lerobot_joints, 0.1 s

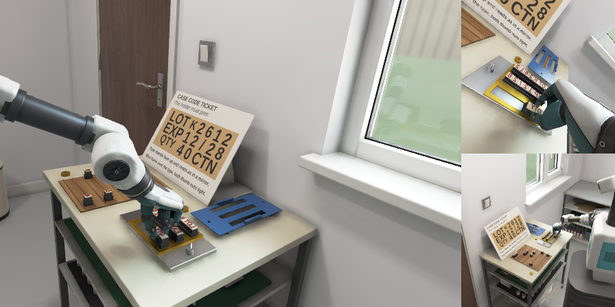R joints -9 59 55 83 -30 -23, 293 -704 48, 0 0 -100, 94 -34 0, 4, tips 15 34 124, 15 61 125, 7 45 63, -10 42 56, -22 42 51. Torso joints 461. Base. Camera -184 -1095 458, 85 42 -33, 48 -87 11
{"j1.pos": -8.8, "j2.pos": 58.6, "j3.pos": 55.4, "j4.pos": 83.2, "j5.pos": -29.6, "j6.pos": -23.1, "grip.pos": 4, "thumb_x.pos": 14.8, "thumb_y.pos": 34.4, "thumb_z.pos": 124.2, "index_x.pos": 15.4, "index_y.pos": 60.9, "index_z.pos": 125.3, "middle_x.pos": 6.8, "middle_y.pos": 45.0, "middle_z.pos": 62.7, "ring_x.pos": -10.4, "ring_y.pos": 42.0, "ring_z.pos": 56.0, "little_x.pos": -22.0, "little_y.pos": 41.6, "little_z.pos": 51.2, "t1.pos": 461.1, "forward.pos": 0.0, "left.pos": 0.0, "turn_left.pos": 0.0}

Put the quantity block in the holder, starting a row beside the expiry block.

{"j1.pos": -6.6, "j2.pos": 57.6, "j3.pos": 53.1, "j4.pos": 83.3, "j5.pos": -30.7, "j6.pos": -26.0, "grip.pos": 0, "thumb_x.pos": 16.2, "thumb_y.pos": 49.2, "thumb_z.pos": 119.7, "index_x.pos": 17.7, "index_y.pos": 47.5, "index_z.pos": 120.7, "middle_x.pos": 6.7, "middle_y.pos": 45.0, "middle_z.pos": 62.6, "ring_x.pos": -10.6, "ring_y.pos": 42.2, "ring_z.pos": 56.0, "little_x.pos": -21.4, "little_y.pos": 41.2, "little_z.pos": 51.4, "t1.pos": 461.1, "forward.pos": 0.0, "left.pos": 0.0, "turn_left.pos": 0.0}
